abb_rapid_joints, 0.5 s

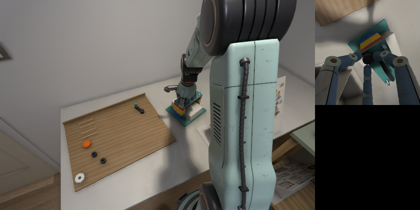R joints 36 20 113 5 32 22, 369 -282 144, 9 -10 -99, 47 -88 13, 27, tips 0 -22 147, 19 11 147, -18 11 146. Torso joints 273. Base. Head -39 48. Camera 34 160 721, 52 -42 -74, -63 -78 0
MoveAbsJ [35.6,20.4,113.4,5.5,32.3,22.4], vmax, fine, tool0;
g_MoveTo 27.3;
Set_thumb [0.0,-21.8,146.7];
Set_index [19.1,10.8,146.6];
Set_middle [-18.4,10.7,146.4];
Set_torso [273.4];
Set_base [0.0,0.0,0.0];
Set_head [-39.0,48.0];

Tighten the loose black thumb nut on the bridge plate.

MoveAbsJ [35.3,20.5,113.2,4.4,32.6,-40.4], vmax, fine, tool0;
g_MoveTo 27.9;
Set_thumb [0.0,-21.6,146.8];
Set_index [19.4,10.7,146.7];
Set_middle [-18.2,10.8,146.5];
Set_base [-0.2,0.0,0.0];
Set_head [-38.8,48.0];
